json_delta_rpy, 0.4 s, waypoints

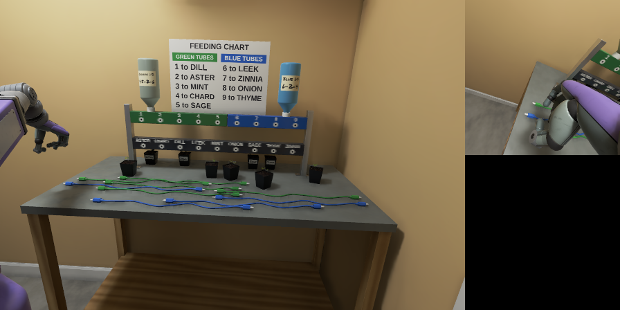R 477 415 150, -7 20 -98, 99 17 -4, 11, tips 17 26 104, 18 69 105, 6 36 87, -9 31 78, -19 32 71. Base. Camera -4 -509 402, 87 40 -28, 42 -91 3

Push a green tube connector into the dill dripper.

{"arm": {"position": {"x": 76.3, "y": -64.4, "z": -18.3}, "rotation": {"roll": 4.6, "pitch": -0.4, "yaw": 2.5}, "grip": 0.11, "thumb": {"thumb_x": 0.1, "thumb_y": -1.2, "thumb_z": -0.2}, "index": {"index_x": 0.1, "index_y": -1.0, "index_z": -0.1}, "ring": {"ring_x": -0.1, "ring_y": -0.1, "ring_z": -0.5}, "little": {"little_x": 0.6, "little_y": 0.3, "little_z": -0.4}}, "base": {"forward": -0.2, "left": 0.4, "turn_left": 0.0}}
